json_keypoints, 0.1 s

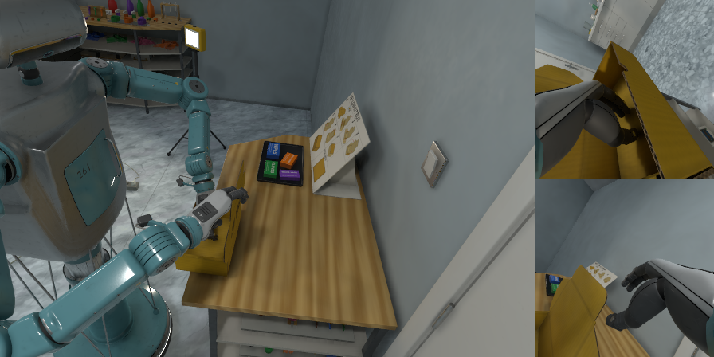R 503 -113 286, 28 65 -71, 55 49 67, 60, tips 15 10 125, 21 85 125, 4 85 126. L 430 55 18, 32 2 -95, -14 99 -3, 32, tips 14 -23 124, 20 -69 124, 4 -72 125. Base. Camera 582 -654 818, 1 79 -62, 99 7 9
{"right": {"points": [469.6, -190.8, 370.9, 481.3, -133.1, 258.9, 525.6, -93.5, 312.6], "thumb": [15.1, 9.5, 124.5], "index": [21.0, 84.6, 125.1], "middle": [4.3, 84.5, 125.5]}, "left": {"points": [391.6, 52.6, 131.5, 426.1, 80.7, 17.1, 433.3, 29.0, 18.5], "thumb": [14.2, -23.4, 123.6], "index": [19.8, -69.2, 124.2], "middle": [4.5, -72.1, 124.8]}, "base": [0.0, 0.0, 0.000]}

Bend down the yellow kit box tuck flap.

{"right": {"points": [470.8, -190.7, 370.1, 482.7, -133.1, 258.1, 526.9, -93.5, 311.7], "thumb": [15.3, 9.7, 124.5], "index": [20.5, 84.6, 125.2], "middle": [4.3, 84.3, 125.5]}, "left": {"points": [392.3, 55.3, 118.1, 425.3, 86.5, 3.9, 432.9, 33.6, 4.1], "thumb": [15.5, -23.4, 124.5], "index": [21.3, -71.6, 125.3], "middle": [4.5, -72.2, 124.7]}, "base": [-0.1, 0.0, 0.000]}
